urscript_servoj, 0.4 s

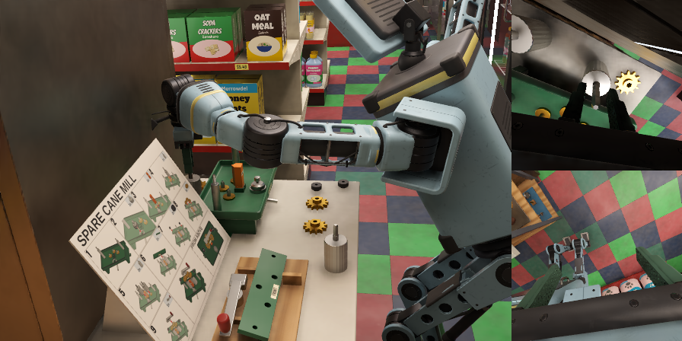R joints 43 130 27 120 -35 98 -140, 293 -318 299, 0 0 -100, 0 -100 0, 110. L joints 128 34 -86 61 -89 101 -125, 642 303 107, 0 0 -100, 46 -89 0, 31. Torso joints 363. Base. Camera -130 1450 741, 40 -80 -44, -91 -42 -7
servoj([0.7435, 2.2765, 0.4626, 2.0945, -0.6121, 1.7076, -2.4504]) # right
rq_move(0) # right
servoj([2.2382, 0.6000, -1.4973, 1.0730, -1.5448, 1.7628, -2.1836]) # left
rq_move(183) # left
set_torso([0.363])
set_base([0.000, 0.000, 0.0000])

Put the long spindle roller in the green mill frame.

servoj([2.2223, 0.6053, -1.4992, 1.0830, -1.5496, 1.7472, -2.1804]) # left
